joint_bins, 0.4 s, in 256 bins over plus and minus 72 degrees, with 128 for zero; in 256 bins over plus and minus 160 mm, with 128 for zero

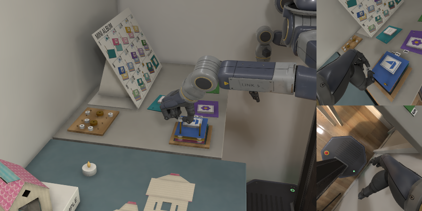R joints 2 -45 -4 142 2 -101 0, 102 -168 762, -65 4 -76, 76 7 -64, 96, tips 15 -12 123, 21 106 124, 4 106 125, -13 107 122, -28 104 102. L joints 95 82 -98 104 104 -53 -22, 401 332 866, -9 -17 -98, -89 46 0, 4, tips 18 -33 107, 18 -59 108, 7 -45 63, -10 -43 56, -22 -42 51. Torso joints 510. Base. Camera 273 1249 1401, 19 -87 -46, -98 -21 0

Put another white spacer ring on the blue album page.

128 128 128 128 128 128 128 255 128 128 128 128 128 128 128 128 128 128 128 128 128 128 128 128 127 127 128 127 129 128 0 128 128 128 128 128 128 128 128 128 128 128 128 128 128 128 128 128 128 128
